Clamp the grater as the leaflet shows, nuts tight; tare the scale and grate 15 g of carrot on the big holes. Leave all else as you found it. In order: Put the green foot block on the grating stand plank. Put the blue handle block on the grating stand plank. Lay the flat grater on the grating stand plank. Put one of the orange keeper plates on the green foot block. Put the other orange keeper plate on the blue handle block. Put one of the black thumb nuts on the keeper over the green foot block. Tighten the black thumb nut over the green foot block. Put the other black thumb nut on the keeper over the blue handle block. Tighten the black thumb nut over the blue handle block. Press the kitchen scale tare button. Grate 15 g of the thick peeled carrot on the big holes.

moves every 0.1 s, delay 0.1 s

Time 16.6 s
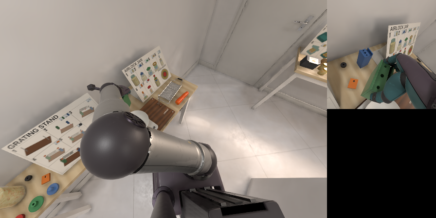C558 R439634354479598502508500600082t515502624i521603625m504596626r488595622l472596607e490541260

R505482455499474500500
R505481456499474500500
R505481456500474501500
R505481456500474501500
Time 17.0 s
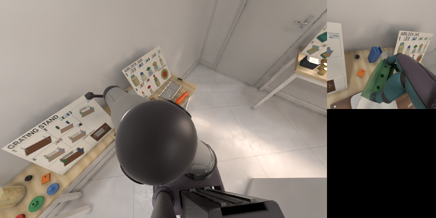C558 R441629340480598496481500598082t515502624i521603625m504596626r488595622l472596607e505532259

R505482456500474501500
R505482455500474500500
R505483455500474500500
R505484455500475500500
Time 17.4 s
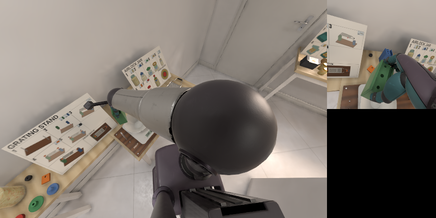C558 R442624327481598491455500589082t515502624i521603625m504596626r488595622l472596607e522526261

R505485455500475500500i500489503r500495500
R505489454500475500500
R505493455500475500500
R504502465500478500500
